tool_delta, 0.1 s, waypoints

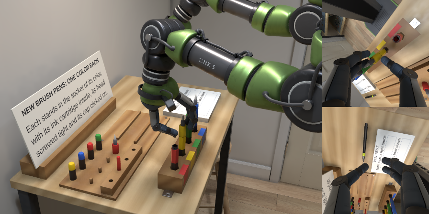R 55 446 1157, 0 100 -1, 100 0 -8, 30, tips 0 -24 145, 12 23 147, -12 23 146. L 52 467 772, 47 87 12, -85 48 -22, 24, tips 0 21 145, 12 -20 146, -12 -20 146. Base. Camera 585, 0 47 88, 100 -1 0

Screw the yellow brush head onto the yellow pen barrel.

R500500500501501499501t500500500i500501500m500500500 L503499501500466439501t500500500i500500500m500500500 B499500500
